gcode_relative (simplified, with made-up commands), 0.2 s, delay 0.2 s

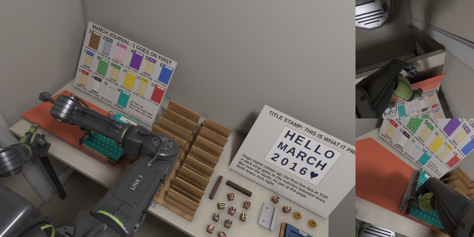R 417 84 79, -17 0 -98, 98 -6 -17, 0, tips 9 49 121, 18 48 124, 6 45 63, -10 43 56, -22 42 51. L 339 243 52, 89 43 -12, 11 6 99, 42, tips 15 -18 124, 24 -75 125, 6 -75 125, -10 -41 66, -21 -39 59. Base. Camera 62 -296 824, 62 13 -77, 42 -89 19

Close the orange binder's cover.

T1 G91 G1 X-0.1 Y0.6 Z0.1
T2 G91 G1 X12.4 Y0.0 Z1.5 A0.0 B0.0 C0.0 S41.7
